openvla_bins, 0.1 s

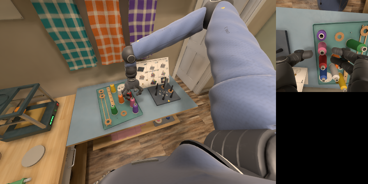R -42 33 774, 1 68 73, -95 23 -20, 51, tips 0 -38 161, 15 36 162, -15 36 162. Base. Camera 764, 0 -68 -73

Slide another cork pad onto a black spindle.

117 139 127 128 119 117 86 128 128 128 128 128 128 128 128 128 128 128 128
